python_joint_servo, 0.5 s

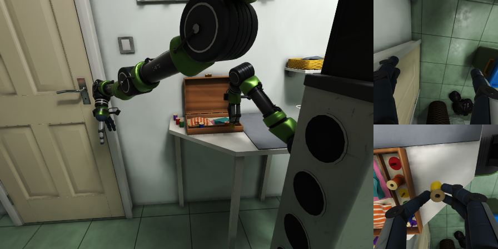R joints -42 17 119 -26 -102 -152, 462 56 883, 0 0 -100, -100 0 0, 17, tips 0 -16 145, 12 18 146, -12 18 147. L joints 42 64 21 -28 -115 -47, 529 682 818, 0 0 -100, -100 0 0, 126, tips 0 75 145, 12 -74 147, -12 -74 147. Torso joints 494. Base. Camera -313 316 1200, 92 -5 -39, -7 -100 -4
right.servo_j([-0.727, 0.298, 2.074, -0.449, -1.782, -2.645])
right.gripper.move(0.017)
right.move_thumb(0.000, -0.016, 0.145)
right.move_index(0.012, 0.018, 0.146)
right.move_middle(-0.012, 0.018, 0.147)
left.servo_j([0.726, 1.124, 0.370, -0.490, -2.006, -0.818])
left.gripper.move(0.126)
left.move_thumb(0.000, 0.075, 0.145)
left.move_index(0.012, -0.074, 0.147)
left.move_middle(-0.012, -0.074, 0.147)
torso.move(0.494)
base.move(0.000, 0.000, 0.000)

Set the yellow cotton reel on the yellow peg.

right.servo_j([-0.674, 0.467, 1.805, -0.413, -1.671, -2.636])
right.gripper.move(0.002)
right.move_thumb(0.000, -0.007, 0.141)
right.move_index(0.012, 0.010, 0.144)
right.move_middle(-0.012, 0.008, 0.144)
left.servo_j([0.726, 1.123, 0.373, -0.490, -2.007, -0.819])
